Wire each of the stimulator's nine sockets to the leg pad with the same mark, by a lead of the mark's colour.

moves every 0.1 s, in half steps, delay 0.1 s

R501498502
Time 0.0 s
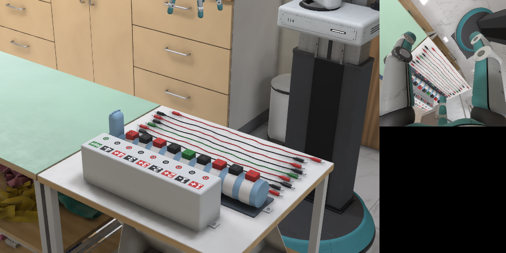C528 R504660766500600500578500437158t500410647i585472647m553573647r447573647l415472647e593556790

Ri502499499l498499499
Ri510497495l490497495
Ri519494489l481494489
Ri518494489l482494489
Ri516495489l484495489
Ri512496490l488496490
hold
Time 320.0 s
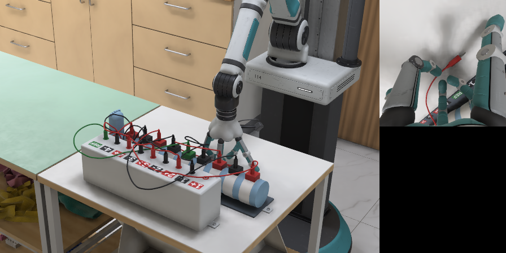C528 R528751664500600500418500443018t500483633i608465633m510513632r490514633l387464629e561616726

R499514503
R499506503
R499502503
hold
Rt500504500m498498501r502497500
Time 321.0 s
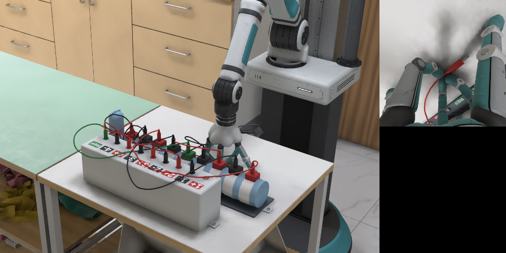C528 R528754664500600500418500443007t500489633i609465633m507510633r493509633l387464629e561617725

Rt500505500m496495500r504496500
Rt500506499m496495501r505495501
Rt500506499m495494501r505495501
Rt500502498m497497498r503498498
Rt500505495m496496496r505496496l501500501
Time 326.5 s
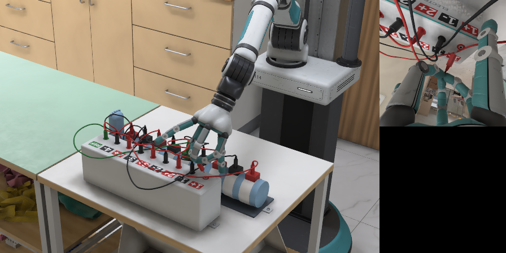C528 R504709594456580459538475411000t500492636i603466638m505506636r494505636l401468640e564627712

hold
hold
hold
hold
R504504499497502499500
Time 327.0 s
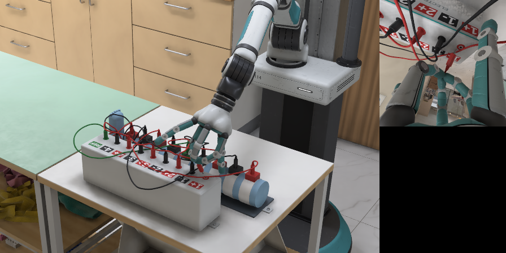C528 R504709594457580459538475411000t500492636i603466638m505506636r494505636l401468640e564627712

R508508497496504498500
R506510494
R498508494
R496508493
R495506496
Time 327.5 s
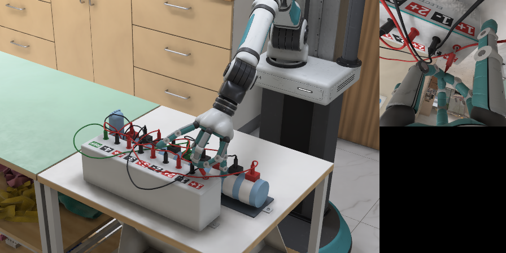C528 R505711592457580458536473411000t500492636i603466638m505506636r494505636l401468640e564630710

R496504498
R498502501
R499502503
R501500504500502500500
R504496509500508500500
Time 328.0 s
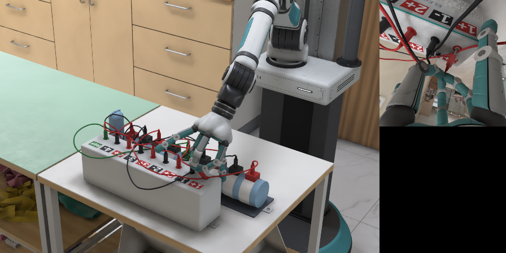C528 R504713591456580458536473411000t500492636i603466638m505506636r494505636l401468640e564631709

R507492514502516499500
R511490519502532496500
R513492523503548493500
R516494520503554493500
R515496519503552493500
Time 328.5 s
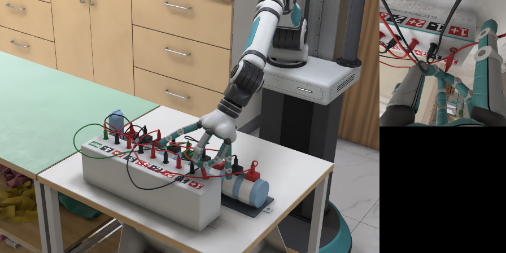C528 R507711596449582474508474404000t500492636i603466638m505506636r494505636l401468640e567633706

R511496512502540496500
R502498506502526499500
R499498503500512500500
R499498503
R501496504500500500500
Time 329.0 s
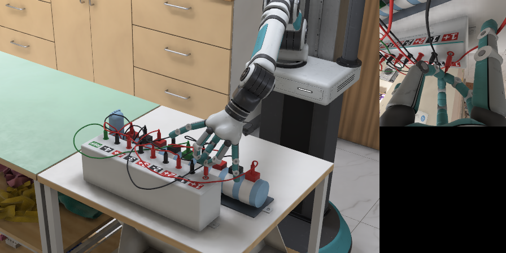C528 R508711598446584489481475405000t500492636i603466638m505506636r494505636l401468640e568639702

hold
hold
R497510502
R495520503t500508493m494494494r506495495
R496526505t500510491i500500499m493492492r507493493l503501502
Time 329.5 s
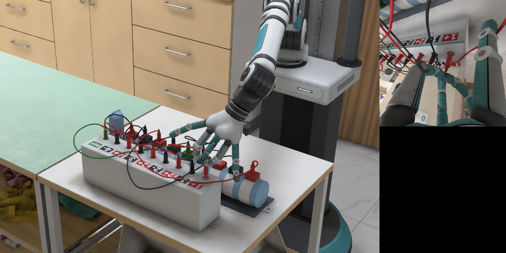C528 R508713598446584489481475405000t500492636i603466638m505506636r494505636l401468640e568639702

R499524506t500511491i499500501m493491492l505502503
R499526503i498501501l506502503
R499528503i499500501r508493493l505502503
R499530503l505501503
R499530503i496501502l504501502
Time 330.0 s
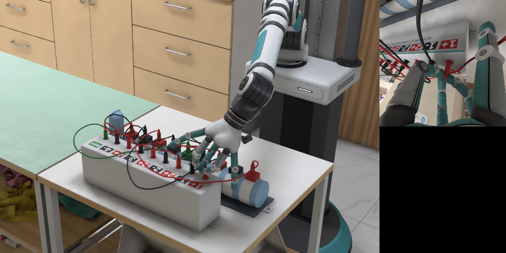C528 R508718598446583488481475405000t500493635i601467639m505506636r494505636l407470643e567641701

R499532503i498501502
Ri498501501
Ri497501502l501500500
Ri498501501
Ri497501501
hold
Ri497501501
Ri495501502
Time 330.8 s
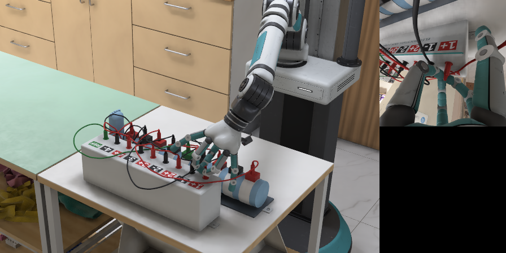C528 R508718598446583488481474405000t500493634i593470643m504506635r494505635l411471645e567641701

Rt500512491i497501502m493489492r509491492l498500499
R501518504t500519483i501500500m488484485r513485485l496499498
R501506504t500521479m487481481r515482481l496499498
R498494504t500514485i507498496m491487486r511488486l492497496
R498486504t500499494i512496492m500499494r502500494l488496493
R499480506t500489499i517494488m506509499r496509498l484495489
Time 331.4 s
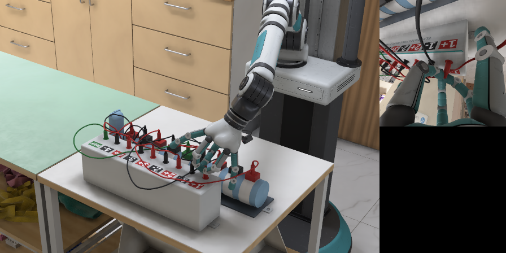C528 R508717598447584489481475405000t500493633i597468641m505505634r494505634l403468641e567641701

R501476504t500487500m507511499r495511499
R501480504t500488502i510497492m507510500r494512501l490497492
R499484503t500495501m504506499r496506501l494498495
R499484503m501501500r499501500l496498496
R499482503500498500500t500502500m499499500l498499498
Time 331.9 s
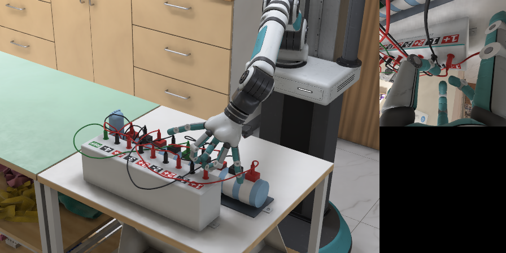C528 R508712598446584489481475405024t500480633i612464630m512517632r488516633l388464630e568639702

R499478503500486500500
R499472503500474500500
R499466503500468500500
R500466500500464500500
R500464500500464500500
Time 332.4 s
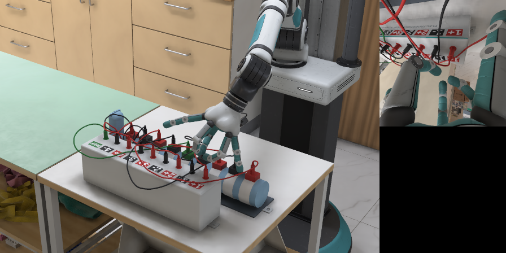C528 R508705597450584477504476403021t500482633i612464630m511515632r489515632l387463629e567631708

R500458500500466500500
R501448502499474498500
R501446504499482498500
R502458513
R506476527501498497500
